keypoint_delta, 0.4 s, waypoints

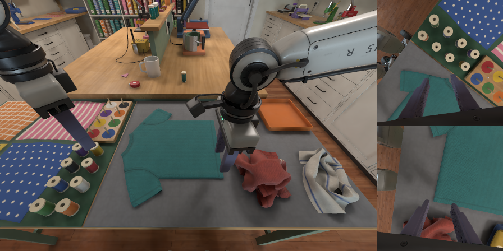R 93 344 208, 0 100 0, -6 0 100, 50. L -262 271 222, -1 100 0, -73 0 68, 50. Base. Head 0 46. Camera 1257, 0 72 70, 100 0 0

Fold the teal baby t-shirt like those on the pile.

R503505499496500501503500501 L505499497500500501498500498 B500500500 E500501
